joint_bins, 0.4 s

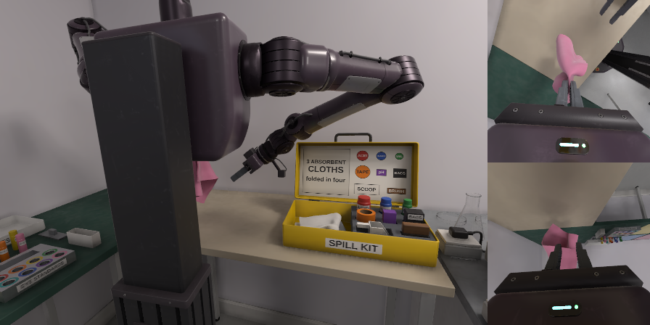R joints 80 63 -113 128 -20 5 56, 347 -19 198, 5 80 -60, -100 6 -1, 28. L joints 140 43 -122 129 -72 30 -75, 373 167 349, -1 0 -100, -91 -42 1, 4. Torso joints 819. Base. Camera -511 -298 450, 94 27 -22, 27 -96 -5

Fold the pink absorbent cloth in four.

116 123 129 122 149 129 124 64 125 131 132 130 124 127 176 0 128 128 128 128
